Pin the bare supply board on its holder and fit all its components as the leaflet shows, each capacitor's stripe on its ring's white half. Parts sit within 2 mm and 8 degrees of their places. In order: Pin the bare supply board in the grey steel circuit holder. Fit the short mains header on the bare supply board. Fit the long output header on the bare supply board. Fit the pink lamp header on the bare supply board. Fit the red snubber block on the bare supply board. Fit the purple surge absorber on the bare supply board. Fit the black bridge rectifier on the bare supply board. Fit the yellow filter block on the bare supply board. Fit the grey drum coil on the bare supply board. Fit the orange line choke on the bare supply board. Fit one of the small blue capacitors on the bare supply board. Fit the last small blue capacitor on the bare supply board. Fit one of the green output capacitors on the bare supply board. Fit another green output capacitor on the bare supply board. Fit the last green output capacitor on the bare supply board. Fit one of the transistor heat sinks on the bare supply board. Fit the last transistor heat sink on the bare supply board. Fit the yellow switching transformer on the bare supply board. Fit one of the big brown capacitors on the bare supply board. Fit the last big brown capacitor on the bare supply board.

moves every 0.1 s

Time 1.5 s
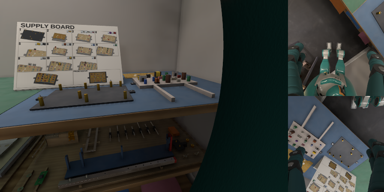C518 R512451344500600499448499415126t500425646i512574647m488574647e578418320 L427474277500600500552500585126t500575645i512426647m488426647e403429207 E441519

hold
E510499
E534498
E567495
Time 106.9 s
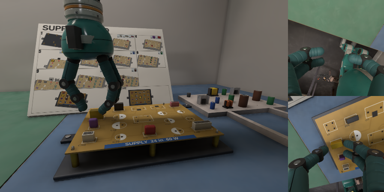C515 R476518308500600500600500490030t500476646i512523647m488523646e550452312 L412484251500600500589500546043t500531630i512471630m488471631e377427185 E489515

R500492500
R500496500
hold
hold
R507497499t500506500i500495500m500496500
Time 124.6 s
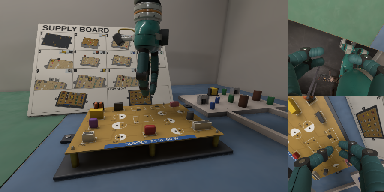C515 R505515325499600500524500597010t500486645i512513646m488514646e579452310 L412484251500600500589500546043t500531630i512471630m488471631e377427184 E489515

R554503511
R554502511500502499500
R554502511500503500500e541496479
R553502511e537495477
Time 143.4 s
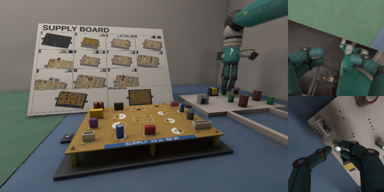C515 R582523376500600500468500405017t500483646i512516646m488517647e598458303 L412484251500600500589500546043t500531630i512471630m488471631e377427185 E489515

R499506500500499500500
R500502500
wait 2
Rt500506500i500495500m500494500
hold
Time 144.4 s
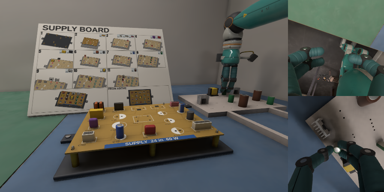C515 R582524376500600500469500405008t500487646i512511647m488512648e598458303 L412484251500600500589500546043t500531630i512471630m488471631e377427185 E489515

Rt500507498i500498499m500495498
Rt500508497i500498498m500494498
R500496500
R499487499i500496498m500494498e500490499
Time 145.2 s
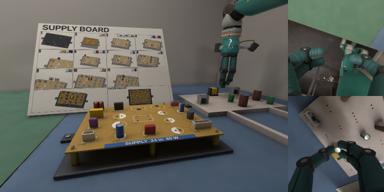C515 R574515369500600500469500405006t500488646i512511646m488512647e603451299 L412484251500600500589500546043t500531630i512471630m488471631e377427185 E489515

R461495460i500495498m500493497
R460496459t500507497m500492497
R459496459i500494498
R459497459t500508497
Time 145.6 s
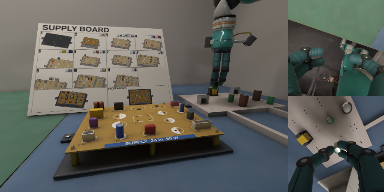C515 R557513350500600501469501405005t500489646i512511646m488512647e607448295 L412484251500600500589500546043t500531630i512471630m488471631e377427185 E489515

R458497459e496492501
R458496459i500495498e493491503
R459497460
R459497459
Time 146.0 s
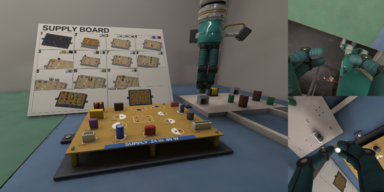C515 R539512332500600500469501405005t500489646i512511646m488512647e604445297 L412484251500600500589500546043t500531630i512471630m488471631e377427185 E489515

R459496459
R459497459
R461500461500501501500t500505498i500497499m500494498e474495513
R465505465e472494512
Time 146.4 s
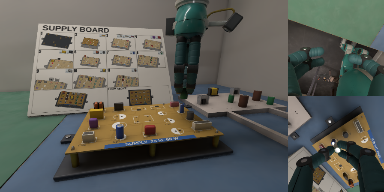C515 R521511314500600501469501405005t500489646i512511646m488512647e594443302 L412484251500600500589500546043t500531630i512471630m488471631e377427185 E489515

R474511474e477501511
R487517487499500500500i500496499
R496516496
hold
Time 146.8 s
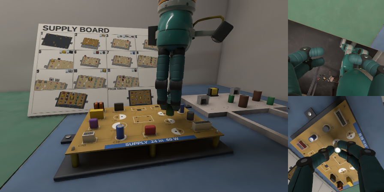C515 R514517307500600500468500405006t500488646i512511647m488512647e588445306 L412484251500600500589500546043t500531630i512471630m488471631e377427185 E489515

hold
hold
R500501500500497500500
R500503501500494500500
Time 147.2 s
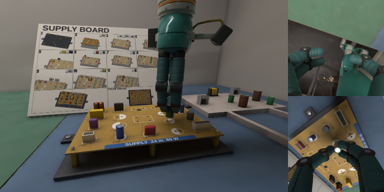C515 R514517307500600500471500404006t500488646i512511647m488512647e588445306 L412484251500600500589500546043t500531630i512471630m488471631e377427185 E489515

R500504500
R499504500
R500505500
R500506500
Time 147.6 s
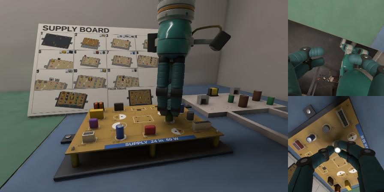C515 R514520307500600500473500404006t500488646i512511647m488512647e587446306 L412484251500600500589500546043t500531630i512471630m488471631e377427185 E489515

R500504500
hold
R500501500t500507497i500496498
Ri500495498
Rt500506498i500496499m500495499
Rt500502500i500499500m500498500
Rt500499500i500501500m500501500
Rt500498500i500502500m500502500
Rt500497500i500504500m500504500
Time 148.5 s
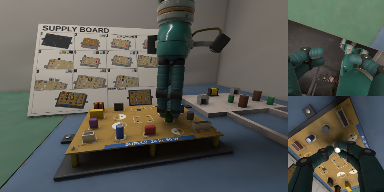C515 R514520307500600500473500404007t500487646i512511647m488512647e587447306 L412484251500600500589500546043t500531630i512471630m488471631e377427185 E489515

Rt500496500i500505500m500505500
Rt500496499i500505500
Ri500503500m500502499
Ri500501500
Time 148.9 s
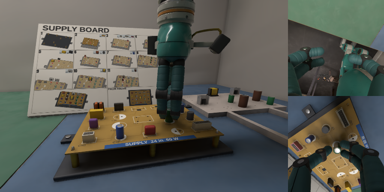C515 R514520307500600500473500404017t500482645i512517647m488517647e587447306 L412484251500600500589500546043t500531630i512471630m488471631e377427185 E489515

hold
R500498500
R500491500
R503484502
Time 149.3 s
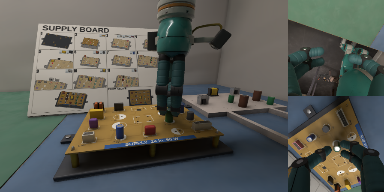C515 R514518307500600500473500404017t500482645i512517647m488517646e587446306 L412484251500600500589500546043t500531630i512471630m488471631e377427185 E489515

R516481507500501500500
R531483513500503500500
R543491519500504500500
R549499522500505500500e539499475
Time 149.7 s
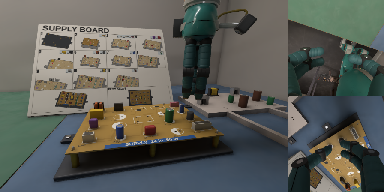C515 R526512312500600500470500405018t500482645i512517647m488517646e599444300 L412484251500600500589500546043t500531630i512471630m488471631e377427185 E489515

R551502523500505500500e537499473
R551502522500505499500
R552503522500505499500
R552503523500505500500
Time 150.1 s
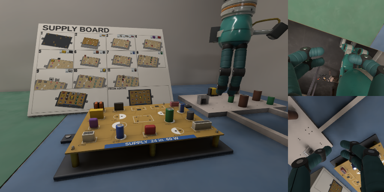C515 R551513324500600500461500408018t500482645i512517647m488517646e614444288 L412484251500600500589500546043t500531630i512471630m488471631e377427184 E489515

R551502523500506500500
R551502523500506499500
R550502522500505499500
R550502522501505499500
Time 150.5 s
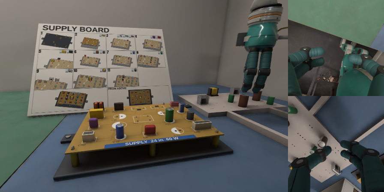C515 R574514334500600499454499411018t500482645i512517647m488517646e622446279 L412484251500600500589500546043t500531630i512471630m488471631e377427184 E489515

R551502523501505500500
R550502523500505500500
R547503521500505499500e502499496
R542505518501504499500
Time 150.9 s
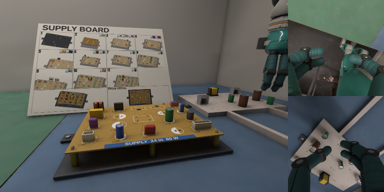C515 R593515342500600499448499415018t500482645i512517647m488517646e625446276 L412484251500600500589500546043t500531630i512471630m488471631e377427185 E489515

R529508513501503500500
R515512507
R505509503500501499500
hold
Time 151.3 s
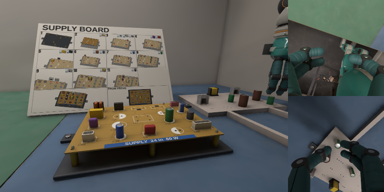C515 R601519346500600500445500416018t500482645i512517647m488517646e625447276 L412484251500600500589500546043t500531630i512471630m488471631e377427185 E489515

hold
hold
R500505500
R500510499
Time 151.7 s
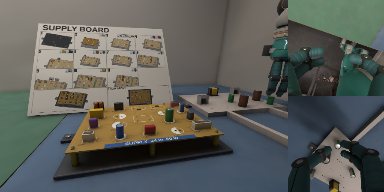C515 R601520346500600500445500416018t500482645i512517647m488517646e625447276 L412484251500600500589500546043t500531630i512471630m488471631e377427185 E489515

R500513499
R500512500
R500507500
R500502500
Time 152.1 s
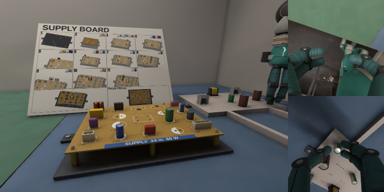C515 R601524346500600500445500416018t500482645i512517647m488517646e625448277 L412484251500600500589500546043t500531630i512471630m488471631e377427185 E489515

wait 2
Rt500504500i500495500m500496500
hold
Ri500495500m500496500
Rt500504500i500495500m500495500
Rt500504500i500495500m500495500
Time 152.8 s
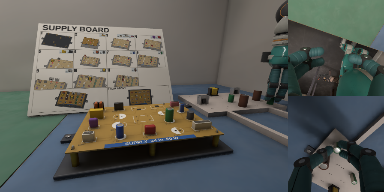C515 R601524346500600500445500416009t500486645i512511647m488513647e625448277 L412484251500600500589500546043t500531630i512471630m488471631e377427185 E489515

Rt500499500i500495500m500499500
Rt500501499i500498499m500498499
Rt500505498i500497498m500496498
Rt500508497i500497498
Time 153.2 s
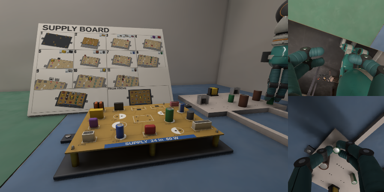C515 R601524346500600500445500416007t500486645i512509647m488512647e625448277 L412484251500600500589500546043t500531630i512471630m488471631e377427185 E489515

Rt500506498i500498499m500497499
R500495500i500497499
R500486500m500496499
R498477500500499500500
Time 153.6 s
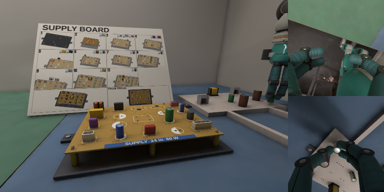C515 R601521346500600500445500416006t500487645i512510647m488512647e625448276 L412484251500600500589500546043t500531630i512471630m488471631e377427185 E489515

R495469498500496500500
R486471495500487500500
R475483491500475500500
R467493489500467500500i500496498
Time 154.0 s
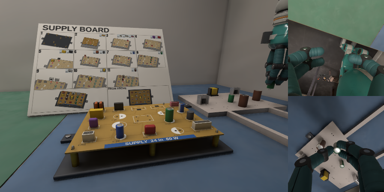C515 R597511345500600500458500409006t500487645i512510647m488512647e625446275 L412484251500600500589500546043t500531630i512471630m488471631e377427185 E489515

R464498489500464500500t500505498m500495498
R464501489500463500500e494496507
R464501488499463500500
R464500488500464500500
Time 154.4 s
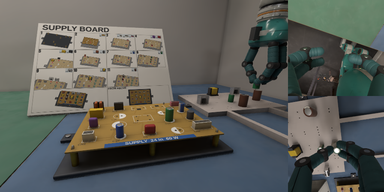C515 R579510339500600500519500402006t500487645i512509646m488511647e623444278 L412484251500600500589500546043t500531630i512471630m488471631e377427185 E489515

R464501488500465500500
R464501488500465500500
R464501489500464500500
R464501489499464500500
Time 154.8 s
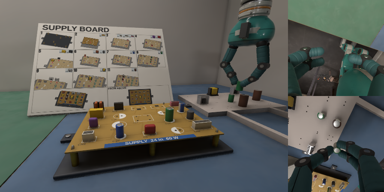C515 R565510334500600501562500422006t500487645i512509646m488511647e619445283 L412484251500600500589500546043t500531630i512471630m488471631e377427185 E489515

R463501488499464500500
R463500488500464501500
R464500488500464501500e483498516
R465501488500464500500
